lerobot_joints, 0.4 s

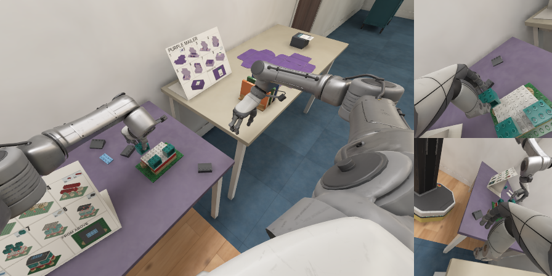R joints 31 71 -38 80 115 -76 -88, 541 -499 163, 0 0 -100, 0 100 0, 57, tips 13 14 134, 25 87 136, 7 88 135, -11 43 71. L joints 74 8 -77 53 -141 72 -93, 707 -92 142, 0 0 -100, -95 -30 0, 26, tips 15 -28 134, 25 -71 136, 7 -71 135, -11 -46 60. Torso joints 822. Base. Camera 123 -46 777, 55 -35 -75, -54 -84 0
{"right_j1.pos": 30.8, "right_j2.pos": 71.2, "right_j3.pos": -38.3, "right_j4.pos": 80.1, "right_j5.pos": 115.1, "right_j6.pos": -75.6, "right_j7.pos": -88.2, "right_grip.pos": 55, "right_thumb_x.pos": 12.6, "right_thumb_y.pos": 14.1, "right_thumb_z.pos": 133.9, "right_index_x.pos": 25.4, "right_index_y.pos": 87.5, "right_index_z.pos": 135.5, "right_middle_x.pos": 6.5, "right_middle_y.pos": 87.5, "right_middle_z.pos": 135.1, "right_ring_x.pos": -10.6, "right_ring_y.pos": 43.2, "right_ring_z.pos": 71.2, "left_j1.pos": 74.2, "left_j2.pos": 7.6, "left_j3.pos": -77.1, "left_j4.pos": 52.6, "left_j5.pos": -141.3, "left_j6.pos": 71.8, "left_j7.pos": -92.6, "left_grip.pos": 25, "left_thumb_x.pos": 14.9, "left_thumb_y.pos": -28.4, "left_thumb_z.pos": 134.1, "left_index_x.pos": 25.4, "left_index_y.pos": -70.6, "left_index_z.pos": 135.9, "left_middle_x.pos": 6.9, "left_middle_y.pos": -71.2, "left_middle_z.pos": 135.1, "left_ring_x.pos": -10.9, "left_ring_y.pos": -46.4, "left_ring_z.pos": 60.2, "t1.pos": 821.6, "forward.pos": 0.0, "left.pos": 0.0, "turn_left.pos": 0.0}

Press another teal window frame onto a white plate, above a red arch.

{"right_j1.pos": 30.8, "right_j2.pos": 71.1, "right_j3.pos": -38.3, "right_j4.pos": 80.0, "right_j5.pos": 115.1, "right_j6.pos": -75.6, "right_j7.pos": -88.2, "right_grip.pos": 55, "right_thumb_x.pos": 12.5, "right_thumb_y.pos": 14.4, "right_thumb_z.pos": 133.9, "right_index_x.pos": 25.3, "right_index_y.pos": 87.5, "right_index_z.pos": 135.6, "right_middle_x.pos": 6.5, "right_middle_y.pos": 87.6, "right_middle_z.pos": 135.0, "right_ring_x.pos": -10.6, "right_ring_y.pos": 43.4, "right_ring_z.pos": 70.9, "left_j1.pos": 72.2, "left_j2.pos": 5.8, "left_j3.pos": -78.4, "left_j4.pos": 49.8, "left_j5.pos": -143.8, "left_j6.pos": 69.0, "left_j7.pos": -90.0, "left_grip.pos": 11, "left_thumb_x.pos": 12.9, "left_thumb_y.pos": -48.5, "left_thumb_z.pos": 128.1, "left_index_x.pos": 23.9, "left_index_y.pos": -59.0, "left_index_z.pos": 132.7, "left_middle_x.pos": 6.6, "left_middle_y.pos": -61.8, "left_middle_z.pos": 132.2, "left_ring_x.pos": -10.8, "left_ring_y.pos": -45.6, "left_ring_z.pos": 60.8, "t1.pos": 821.7, "forward.pos": 0.2, "left.pos": -0.1, "turn_left.pos": 0.0}
